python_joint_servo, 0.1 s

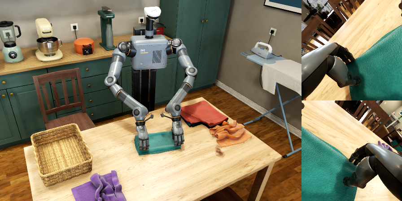R joints 43 33 -55 68 27 -49 51, 710 -176 791, 0 -1 -100, 100 0 0, 48, tips 17 15 123, 26 79 124, 6 79 124, -15 79 121. L joints 62 23 -84 60 34 -47 75, 711 39 791, 1 0 -100, -100 0 -1, 47, tips 17 -15 124, 26 -78 124, 6 -79 125, -15 -79 121. Torso joints 677. Base. Camera 1930 -471 1915, -82 22 -53, 24 97 3
right.servo_j([0.757, 0.570, -0.967, 1.179, 0.470, -0.861, 0.894])
right.gripper.move(0.048)
right.move_thumb(0.017, 0.015, 0.123)
right.move_index(0.026, 0.079, 0.124)
right.move_middle(0.006, 0.079, 0.124)
right.move_ring(-0.015, 0.079, 0.121)
left.servo_j([1.078, 0.406, -1.470, 1.046, 0.595, -0.819, 1.314])
left.gripper.move(0.047)
left.move_thumb(0.017, -0.015, 0.124)
left.move_index(0.026, -0.078, 0.124)
left.move_middle(0.006, -0.079, 0.125)
left.move_ring(-0.015, -0.079, 0.121)
torso.move(0.677)
base.move(0.000, 0.000, 0.000)

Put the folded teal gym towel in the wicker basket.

right.servo_j([0.746, 0.559, -0.971, 1.161, 0.457, -0.843, 0.901])
right.gripper.move(0.047)
right.move_thumb(0.017, 0.014, 0.123)
right.move_index(0.027, 0.078, 0.124)
right.move_ring(-0.016, 0.079, 0.121)
left.servo_j([1.064, 0.393, -1.475, 1.025, 0.580, -0.804, 1.322])
left.move_index(0.026, -0.078, 0.125)
left.move_ring(-0.016, -0.080, 0.121)
